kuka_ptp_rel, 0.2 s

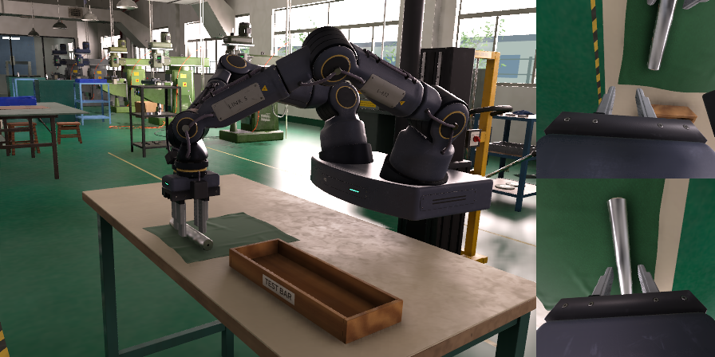R joints 7 73 34 68 -62 64 -52, 583 -78 39, 0 0 -100, 99 12 0, 44. L joints -6 70 12 57 -36 62 -53, 618 72 74, 0 0 -100, -99 -12 0, 36. Torso joints 572. Base. Camera 924 1024 410, -44 -87 -22, -89 45 2

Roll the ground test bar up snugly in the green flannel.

R: PTP_REL {A1 0.84, A2 -0.69, A3 0.61, A4 -3.75, A5 1.48, A6 2.55, A7 -4.46}
L: PTP_REL {A1 -1.49, A2 3.58, A3 -0.07, A4 -4.16, A5 0.13, A6 0.71, A7 0.39}
